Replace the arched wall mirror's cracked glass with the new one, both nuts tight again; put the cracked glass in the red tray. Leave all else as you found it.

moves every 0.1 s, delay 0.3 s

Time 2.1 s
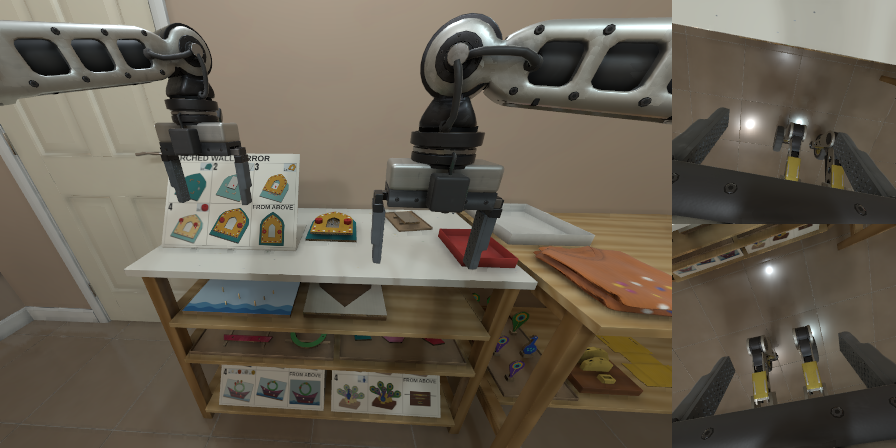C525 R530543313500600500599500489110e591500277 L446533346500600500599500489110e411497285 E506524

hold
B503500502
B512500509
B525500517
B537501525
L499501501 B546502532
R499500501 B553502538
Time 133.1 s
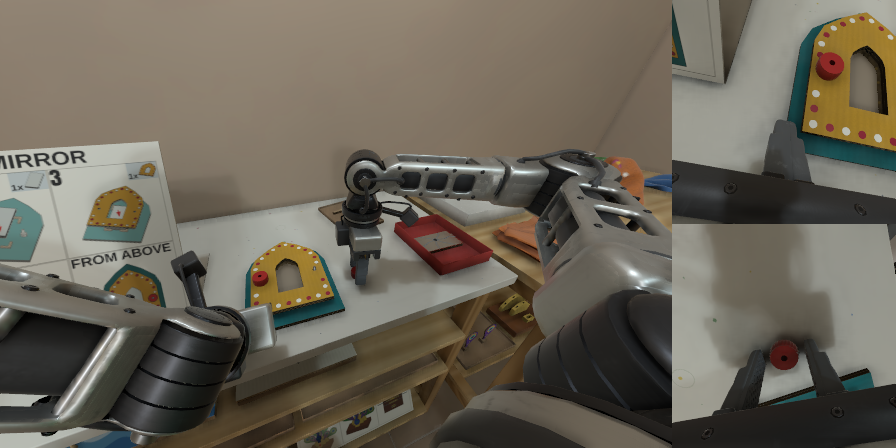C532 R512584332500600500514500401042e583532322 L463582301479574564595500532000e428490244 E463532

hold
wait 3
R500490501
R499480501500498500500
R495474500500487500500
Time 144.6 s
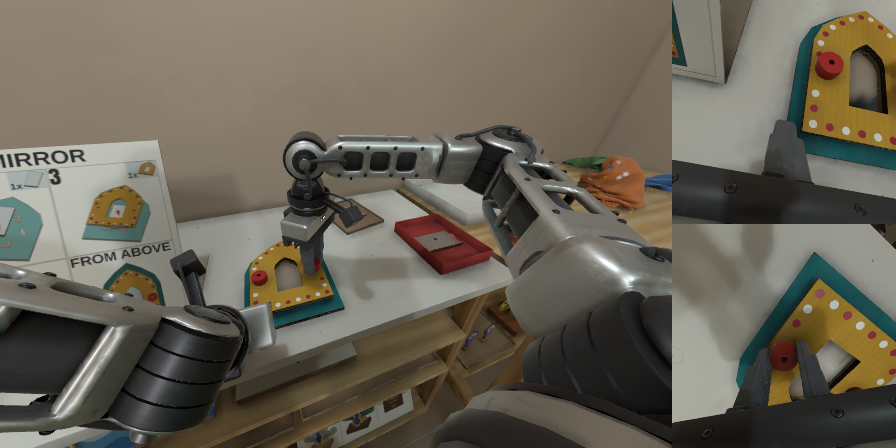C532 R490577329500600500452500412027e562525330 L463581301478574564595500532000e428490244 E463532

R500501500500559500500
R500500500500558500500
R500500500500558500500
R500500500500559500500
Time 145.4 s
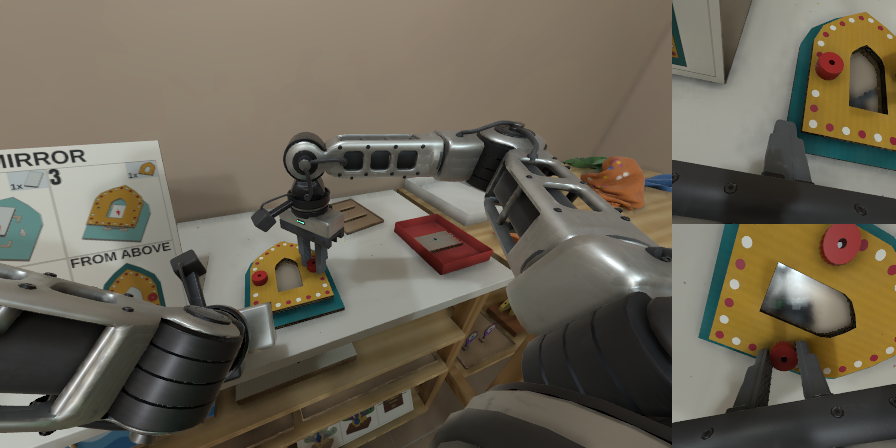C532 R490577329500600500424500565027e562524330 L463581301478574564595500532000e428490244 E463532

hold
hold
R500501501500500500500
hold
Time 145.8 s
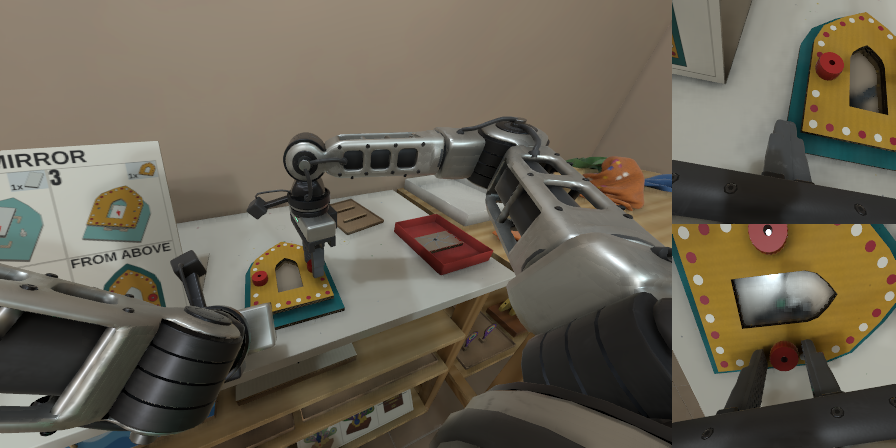C532 R490577329500600500458500591038e562522330 L463581301478574564595500532000e428490244 E463532

hold
R500500500
hold
R500500500500496500500
R500500500500475500500
R500500500500453500500
R500500500500443500500
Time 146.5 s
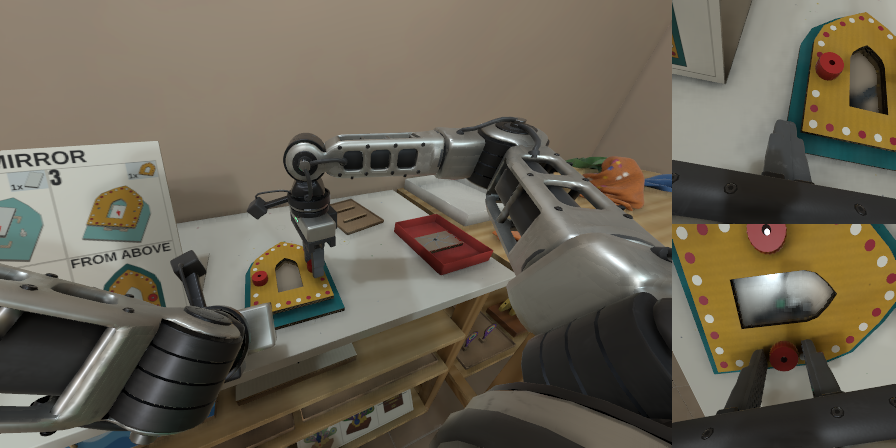C532 R490578329500600500457500590038e562522330 L463581301478574564595500532000e428490244 E463532

R500500501500442500500
R500500501500442500500e500500500
R500501500500441500500
R499500500501441500500
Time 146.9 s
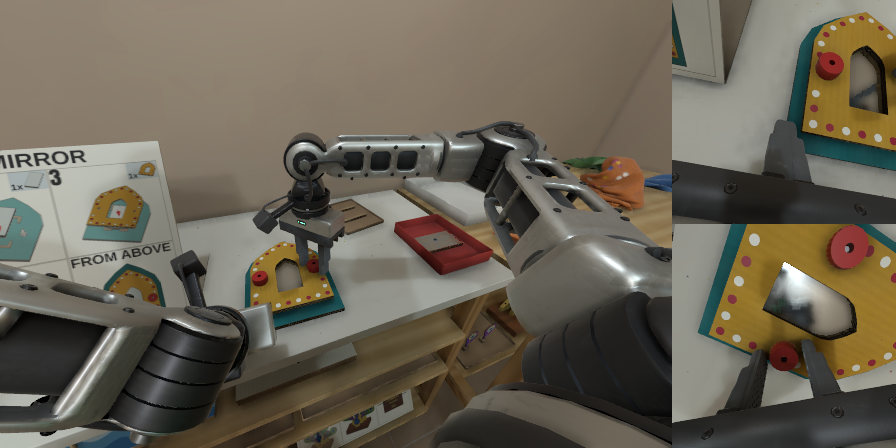C532 R490577329500600500409500542038e562524330 L463581301478574564595500532000e428490244 E463532

R500500500501441500500
R500500500500441500500
R500500500500442499500e501499500
R500500500500442499500
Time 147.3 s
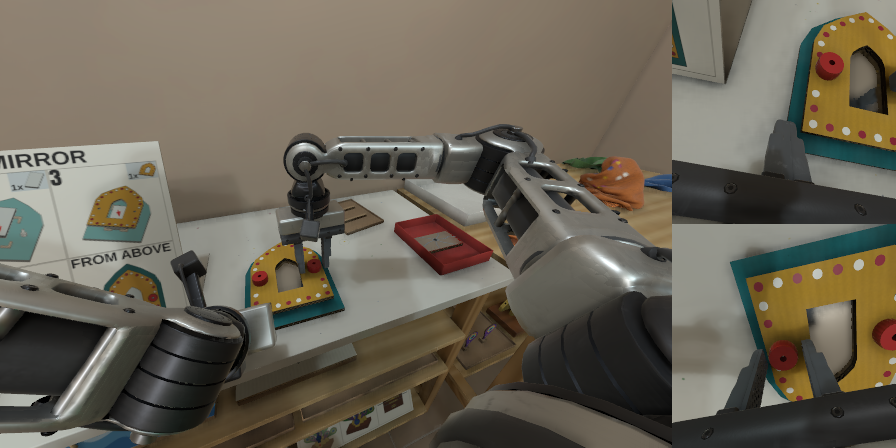C532 R490578329500600501410500456038e562525330 L463582301478574564595500532000e428490244 E463532

R500500500500441500500
R500501501500441500500
R500500501500441500500
R500500500500441500500e500500500
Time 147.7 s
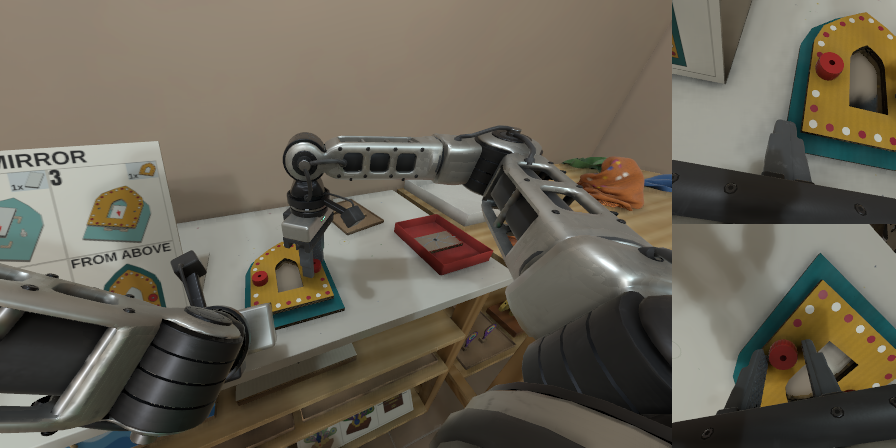C532 R490577329500600501478501402038e562525330 L463582301478574564595500532000e428490244 E463532

R500500500500442500500
R500500500500442500500
R500500500500441499500
R500500500500441499500
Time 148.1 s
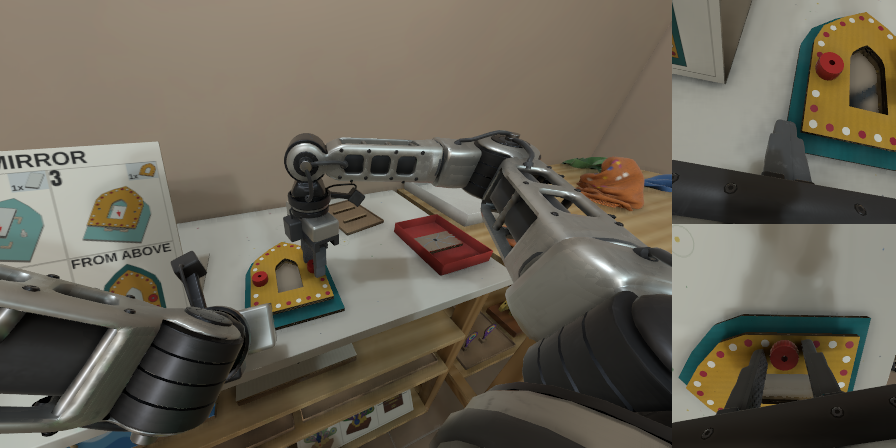C532 R490578329500600501563501422038e562527330 L463582301478574564595500532000e428490244 E463532

R499500500500441500500e499500500
R500500500500442500500
R500500500500444500500
R500501500500454499500
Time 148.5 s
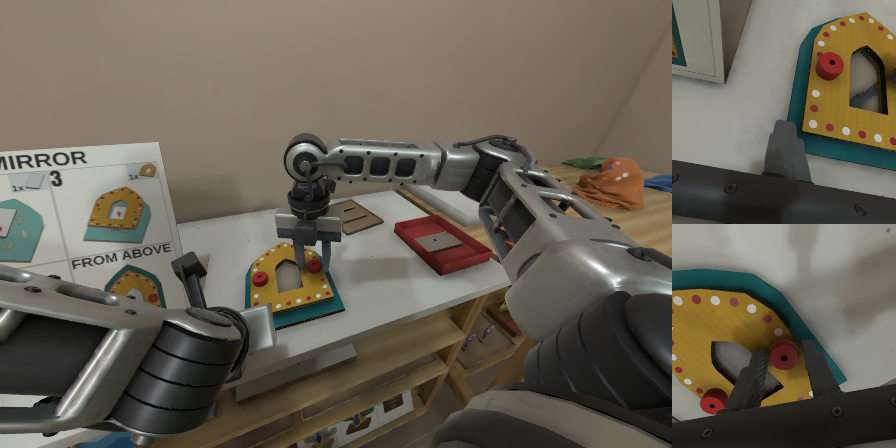C532 R490578329500600500600500500038e562529330 L463582301478574564595500532000e428491244 E463532

R500500501500468499462
R500500501500483500500
R500500500
hold
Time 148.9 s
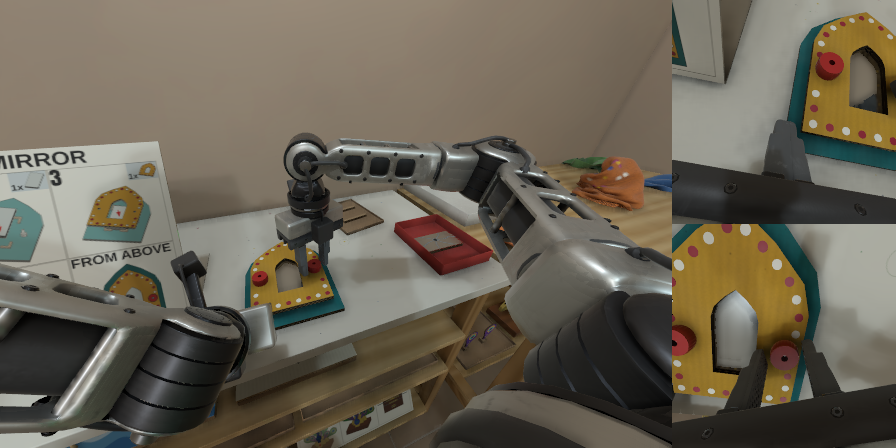C532 R490578329500600500573500569038e562529331 L463582301478574564595500532000e428490244 E463532

R500501500500504500500
R500501500500525500500e499497500
R500501500500547500500
R500501500500557500500
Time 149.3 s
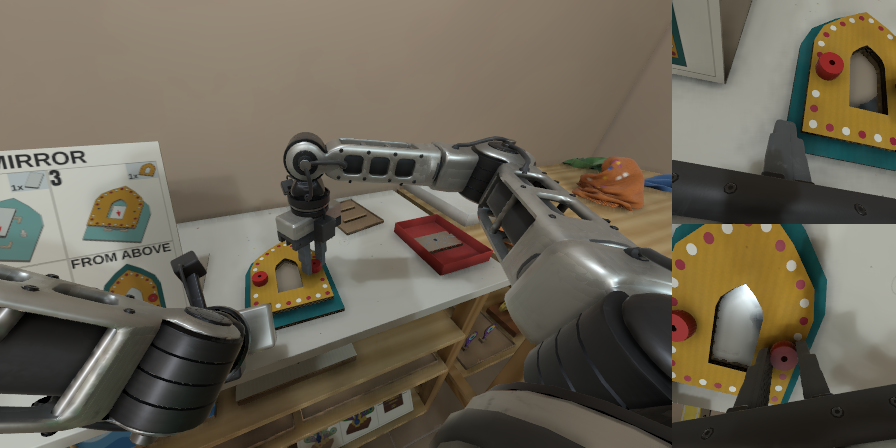C532 R490577329500600500566500575026e562529331 L463582301478574564595500532000e428490244 E463532

R500501500500559501500e501496499
R499501500500559501500
R499501499500558501500
R499501499500558501500
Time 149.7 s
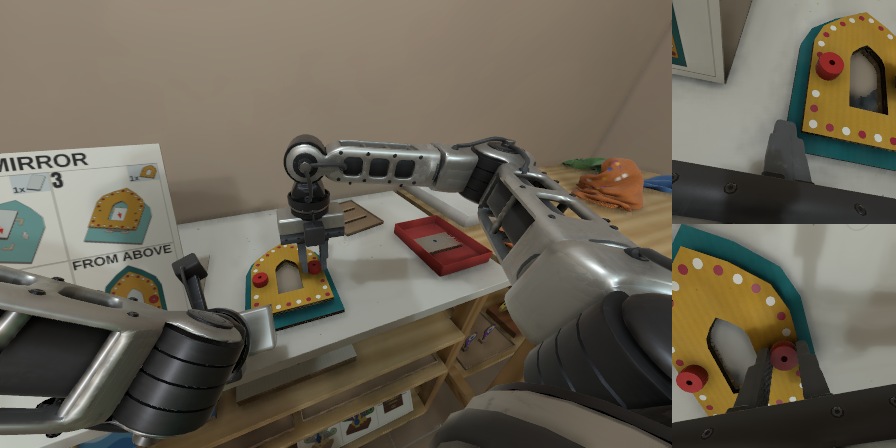C532 R490578330500600500599500515026e562529331 L463582301478574564595500532000e428491245 E463532

R499501500500559501500
R499501500500559501500e501496499
R499501500500559501500
R498501500501559501500
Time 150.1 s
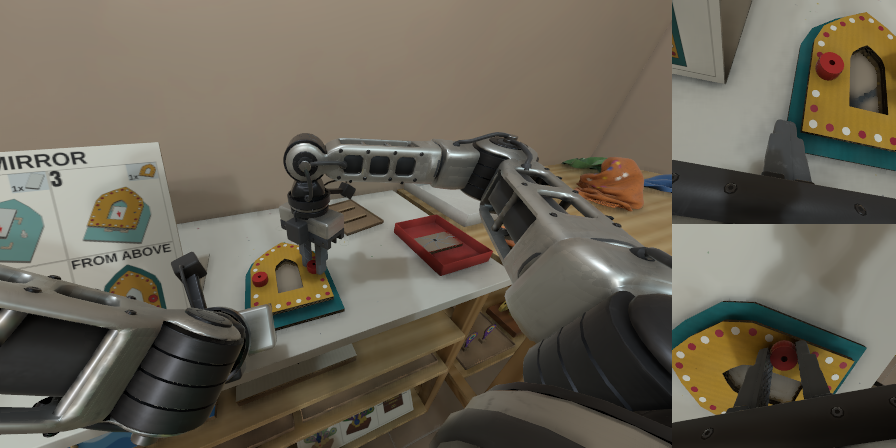C532 R490578329501600500574500432026e562528330 L463582301478574564595500532000e428491244 E463532

R498501500501558501500
R499501500501558501500e501495499
R499501500501559501500
R499501500501559501500
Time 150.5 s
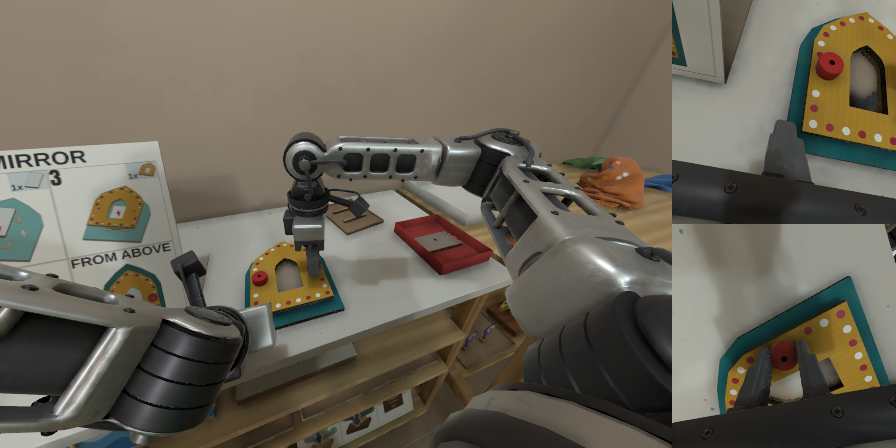C532 R490577329501600500493500400026e562526330 L463582301478574564595500532000e428490244 E463532

R499501500500559500500
R499501501500559500500
R499501501500559500500e500497500
R500501501500559500500
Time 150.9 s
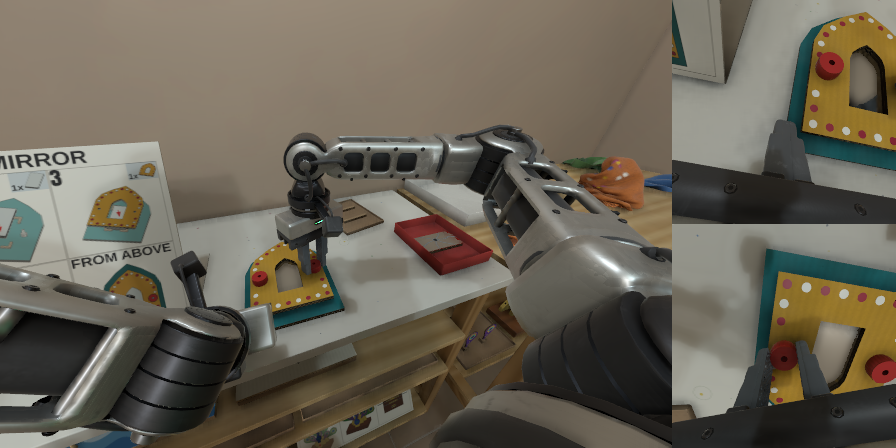C532 R490578329500600500418500443026e562525330 L463582301478574564595500532000e428490244 E463532

R500501501500558500500
R500501501500558500500e500496499
R500501501500557500500
R500501501501547500500
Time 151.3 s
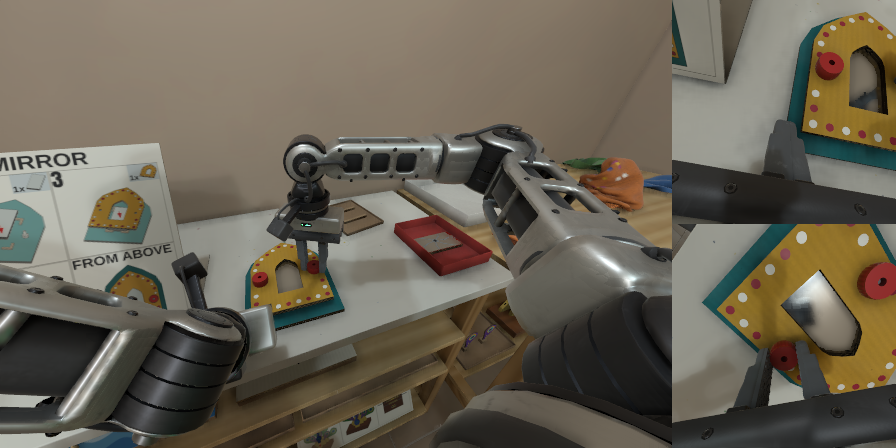C532 R490578329500600500404500528026e562525330 L463582301478574564595500532000e428491245 E463532

R500501500501534500512
R500501500500518500500
R500501500500506500500
R500500501
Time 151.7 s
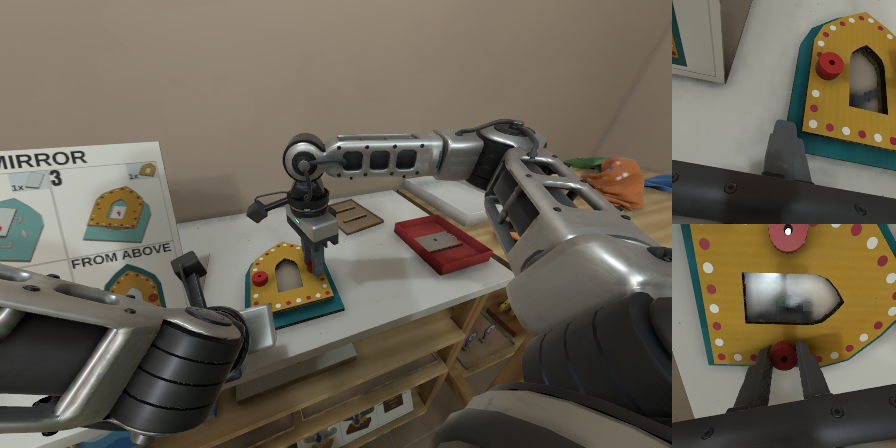C532 R490578329500600500450500587026e562523330 L463582301478574564595500532000e428490244 E463532

R500500501501495500500
R500500500500475500500
R500500500500453500500e501500500
R500500500500443500500
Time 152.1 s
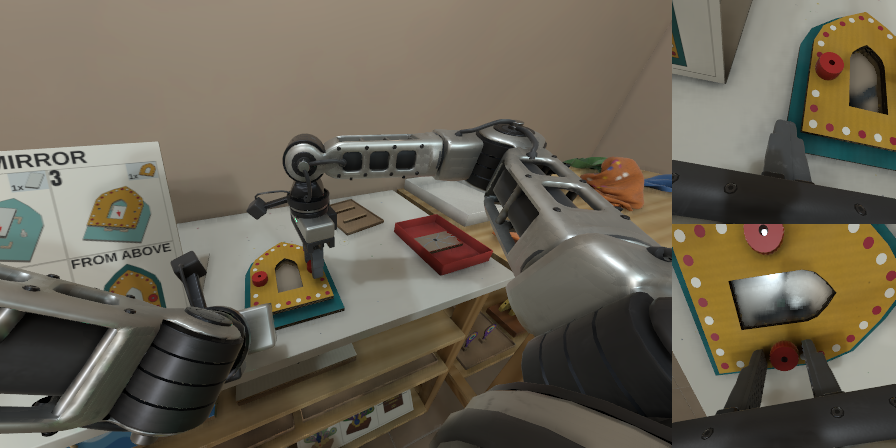C532 R490578329500600500459500591038e562523330 L463582301478574564595500532000e428490244 E463532

R500500500500441500500
R500501500500441500500
R500500500500442500500
R500500500500442500500e499501500
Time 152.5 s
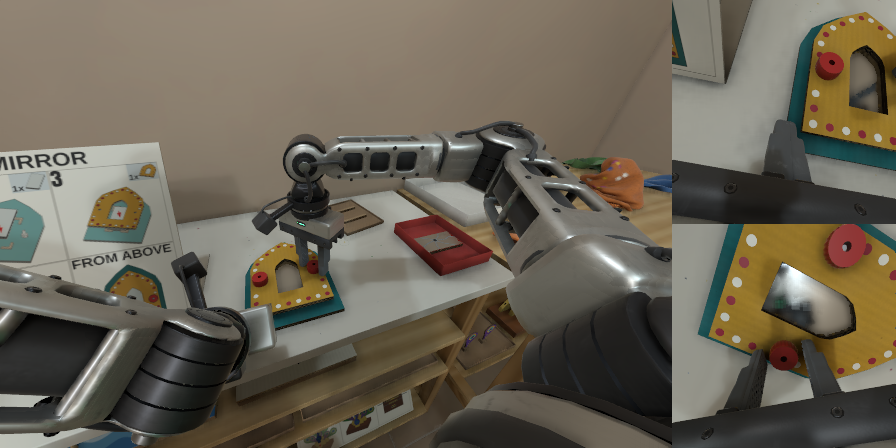C532 R490578329500600501410500543038e562524330 L463582301478574564595500532000e428491244 E463532

R500500501500441500500
R500500501500441500500
R500500500500441500500
R500501500500441500500e499500500
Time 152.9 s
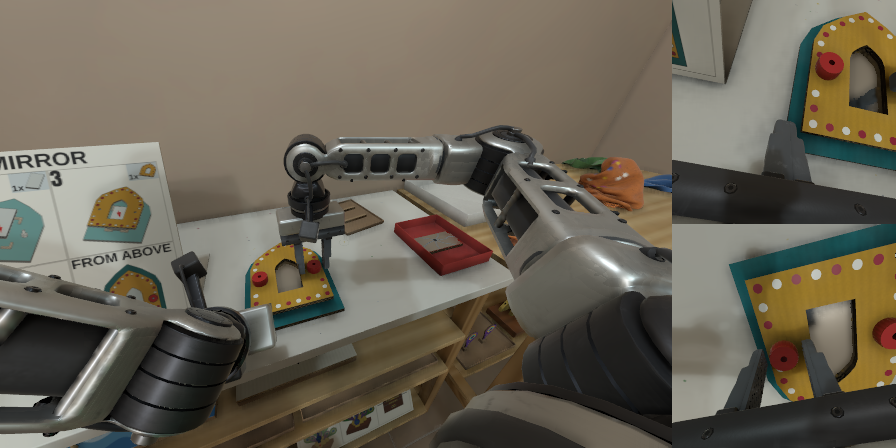C532 R490578329500600500410500457038e562525330 L463582301478574564595500532000e428491244 E463532

R500501500500442500500
R500500500500442500500
R500500500501441500500
R500500500500441500500
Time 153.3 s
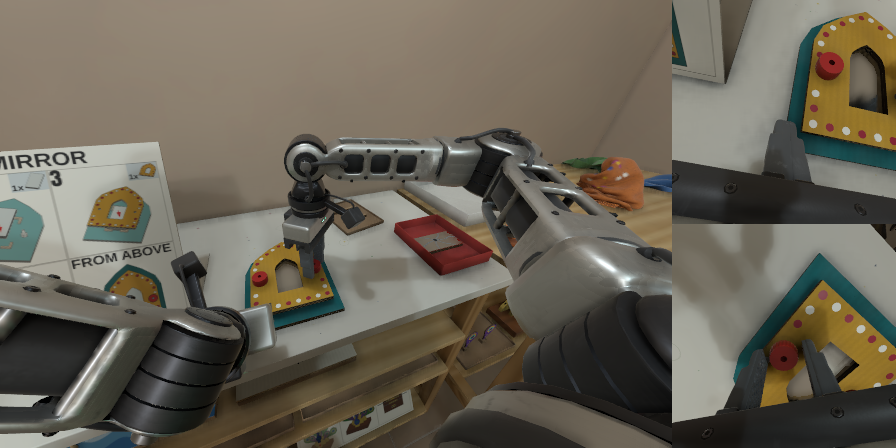C532 R490578329500600500477500403038e562526330 L463582301478574564595500532000e428491244 E463532

R500500500500441499500e499499500
R500500500500442499500
R499500500500442500500
R500501501500441500500
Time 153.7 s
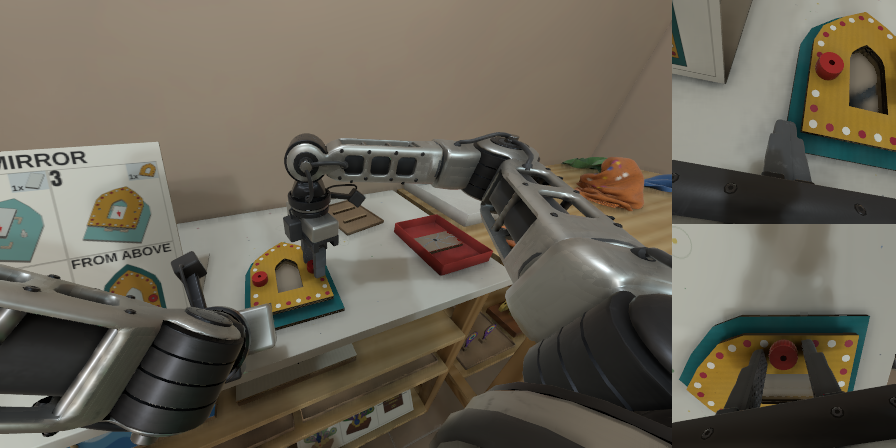C532 R490578329500600500562500421038e562528330 L463582301478574564595500532000e428491244 E463532

R500501501500441500500
R500500500500441500500e500500500
R500500500500443499500
R500500500500454499500
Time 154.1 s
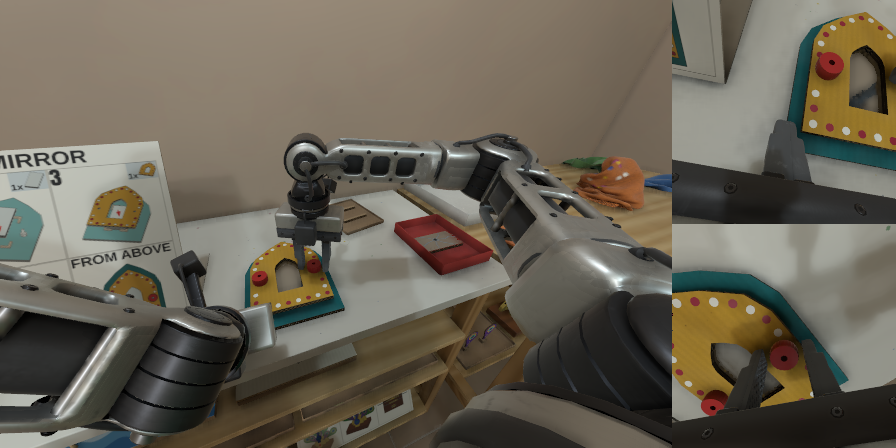C532 R490578329500600501600500499038e562528330 L463582301478574564595500532000e428490244 E463532

R500500500500467500462
R500500500500482500500
R500501500500494500500
hold
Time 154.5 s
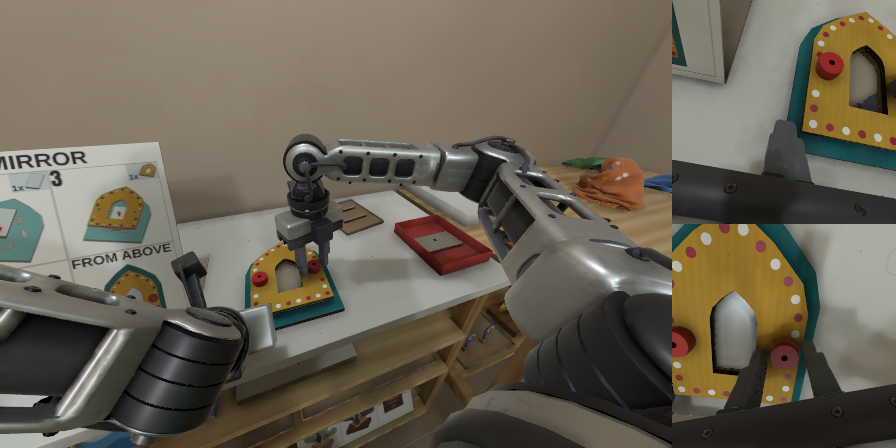C532 R490578329500600500573500568038e562529331 L463582301478574564595500532000e428491244 E463532

hold
hold
R500501500500525500500
R500501500500550500500e500497500
R500501500500558500500
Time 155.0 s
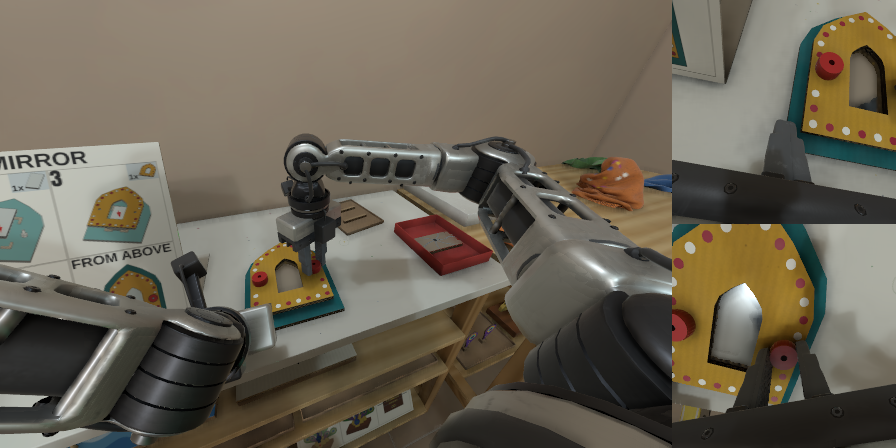C532 R490578329500600500566500575027e562529331 L463582301478574564595500532000e428491244 E463532

R500501500500558500500
R500501500500559501500e501497499
R500501500500559501500
R500501500500559501500
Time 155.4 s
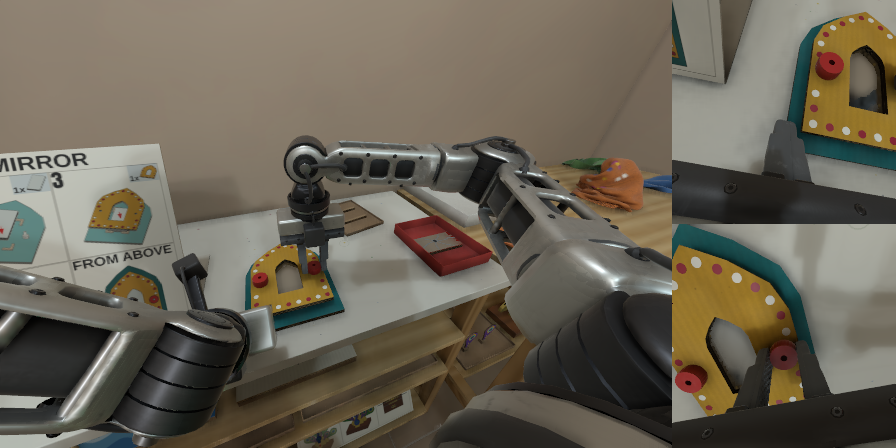C532 R490579329500600500599500515027e562529331 L463583301478574564595500532000e428491245 E463532

R500501500500559501500
R500501500500559501500e501495499
R500501500500558501500
R500501500501558501500
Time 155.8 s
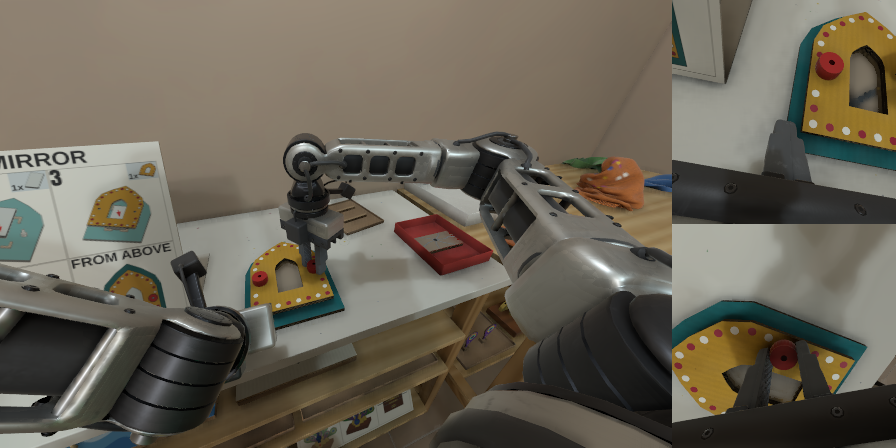C532 R490578329500600500573500432027e562528330 L463582301478574564595500532000e428490244 E463532

R500501500501559500500
R500501500500559500500
R499501500501559500500e500497500
R500501500501559500500
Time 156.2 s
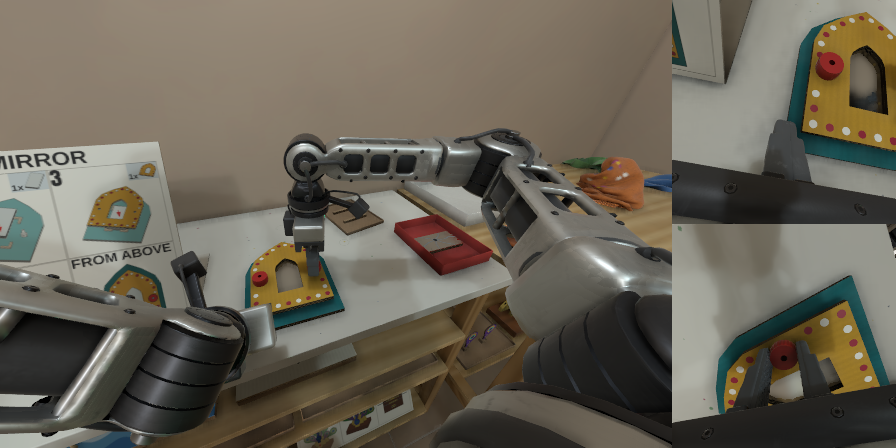C532 R490578329500600500493500400027e562526330 L463582301478574564595500532000e428490244 E463532

R499501500500558500500
R499501500500558500500e501495499
R499501500500559500500
R499501500500559500500
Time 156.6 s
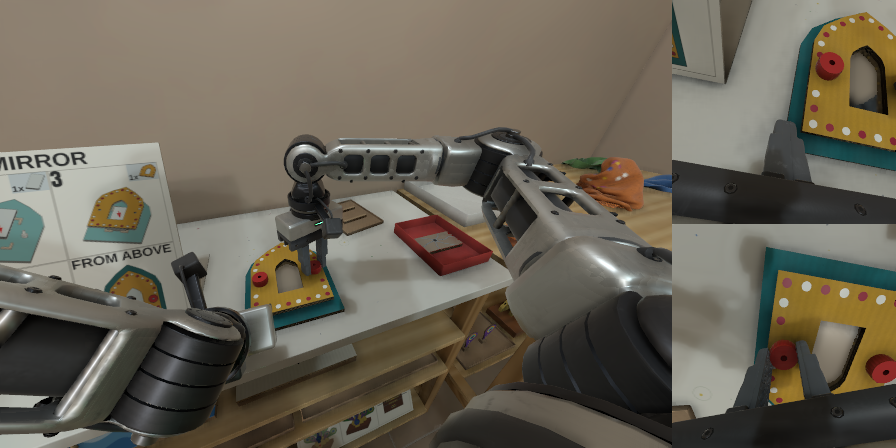C532 R490578329500600500418500443027e562526330 L463582301478574564595500532000e428491244 E463532

R499501500500559500500
R499501500500559500500
R499501500500556500500
R499501500500546500500e501494499
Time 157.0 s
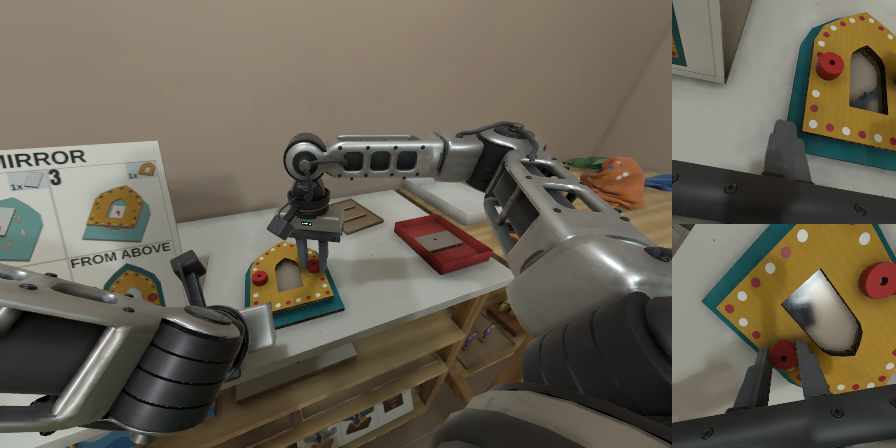C532 R490578329500600500404500528027e562524330 L463581301478574564595500532000e428490244 E463532

R499501500500533500511
R499501500500517500500
hold
hold
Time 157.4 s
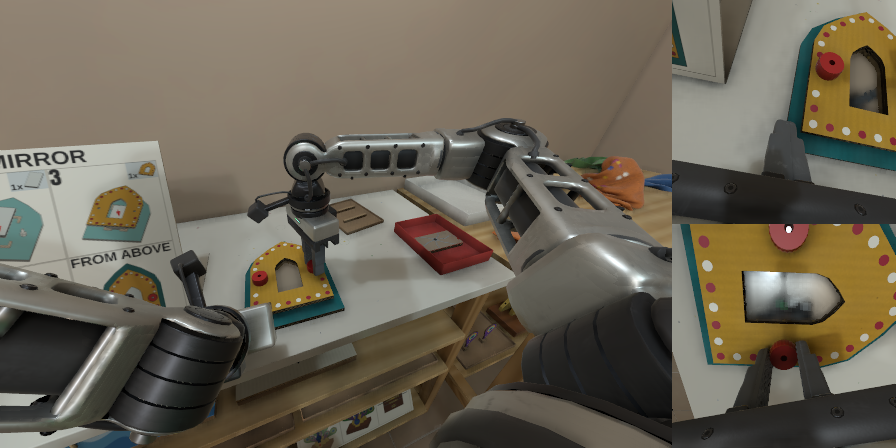C532 R490578329500600500450500586027e562523330 L463581301478574564595500532000e428490244 E463532

R500500501501496500500
R500500501500476500500
R500500500500453500500
R500500500500443500500
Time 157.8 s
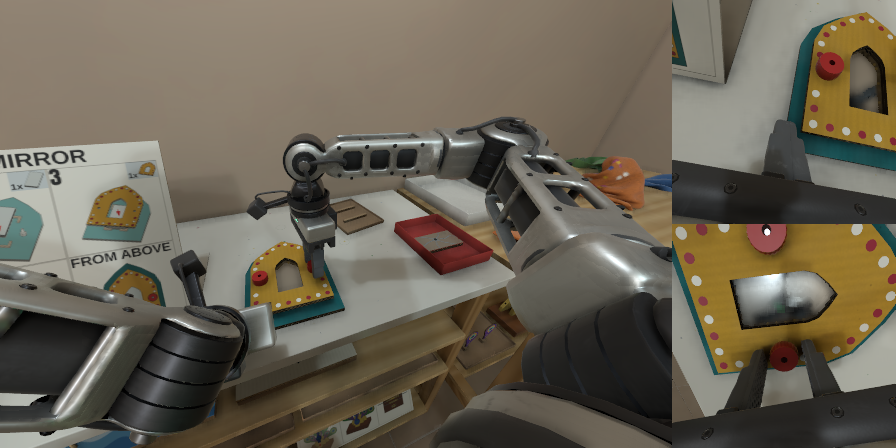C532 R490578329500600500457500590038e562522330 L463581301478574564595500532000e428490244 E463532

R500500500500441500500
R500500501500441500500e501500500
R500500500500442500500
R500500500500442500500
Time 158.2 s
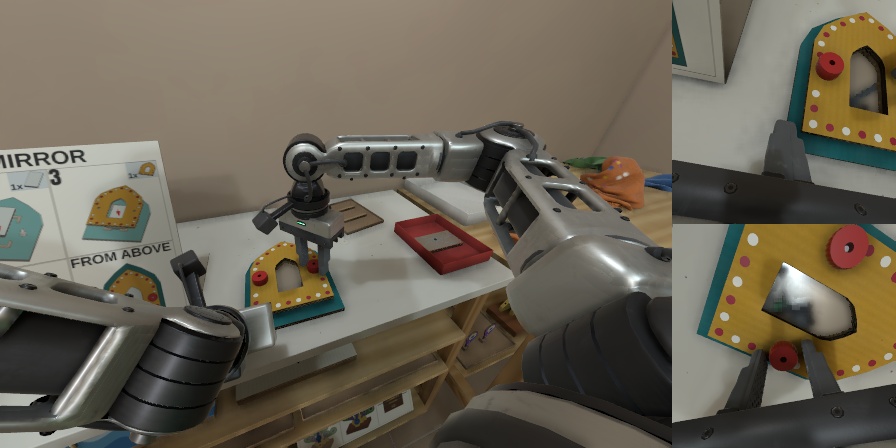C532 R490578329500600500409500542038e562524330 L463581301478574564595500532000e428490244 E463532

R500501500500441500500
R500500500500441500500
R500500500500441500500e499500500
R500500501500441500500
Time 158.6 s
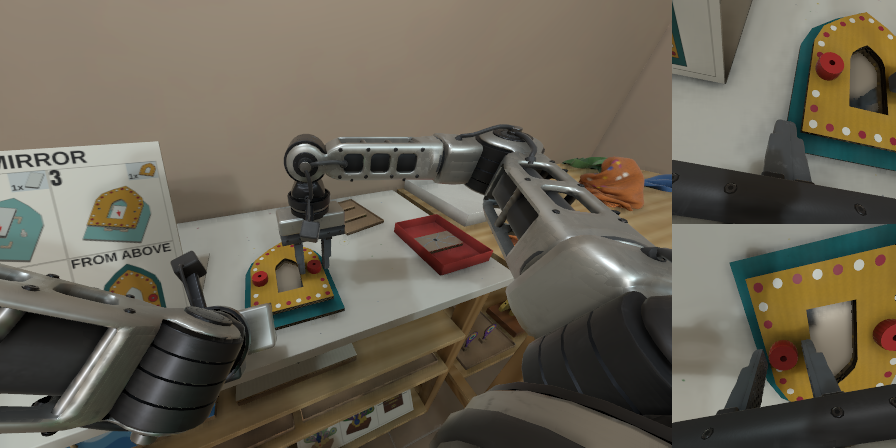C532 R490578329500600500410500456038e562525330 L463582301478574564595500532000e428490244 E463532

R500500501501442500500
R500501500501442500500
R500500500500441500500
R500500500500441499500e500499500
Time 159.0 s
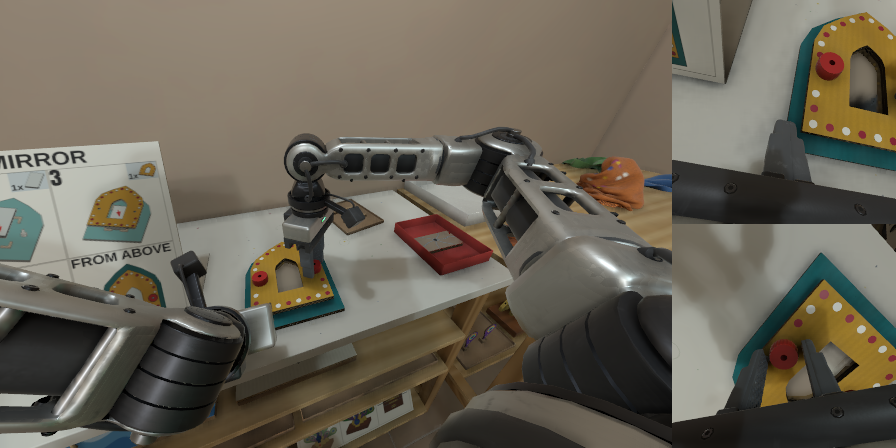C532 R490578329500600500478500402038e562526330 L463582301478574564595500532000e428490244 E463532

R500500500500441499500
R499500500500441500500
R500501500500442500500
R500500500500442499500
